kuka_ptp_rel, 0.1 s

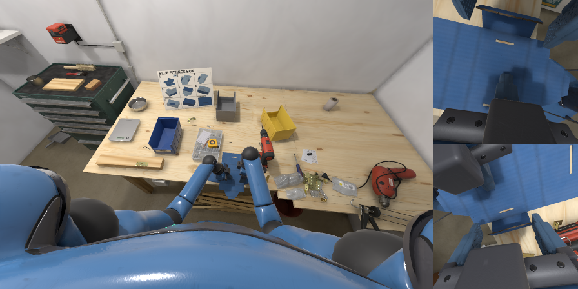R joints -16 3 99 0 -103 -67, 442 -112 886, 0 0 -100, 99 -13 0, 86. L joints -22 4 83 30 -75 -72, 431 -39 829, 1 -53 -85, -100 -2 0, 0. Torso joints 771. Base. Camera 99 8 1685, 55 6 -83, 10 -99 0

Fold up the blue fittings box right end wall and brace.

R: PTP_REL {A1 0.65, A2 0.02, A3 0.25, A4 0.34, A5 -0.30, A6 3.66}
R: GRIP(46.0)
